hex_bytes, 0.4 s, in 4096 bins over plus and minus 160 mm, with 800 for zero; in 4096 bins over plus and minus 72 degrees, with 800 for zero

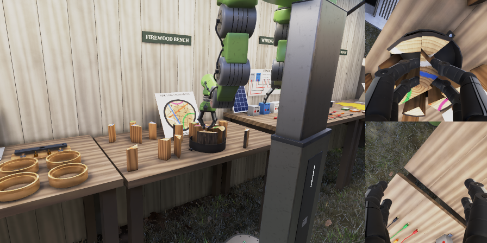R 623 233 1495, 0 100 -1, -97 0 22, 126, tips 18 -74 147, 18 74 147, -18 74 147, -18 -74 147. L 149 349 1273, -1 100 0, -95 -1 32, 13, tips 19 14 146, 18 -15 145, -18 -17 146, -18 17 146. Base. Camera 484, 1 25 97, 100 -2 0

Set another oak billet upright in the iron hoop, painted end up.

8008008008008008000008008008008008008008008008008008008007FE7FE8787FF7F9813FFF80A88C83A80072C85880070B8668008FA867800800800
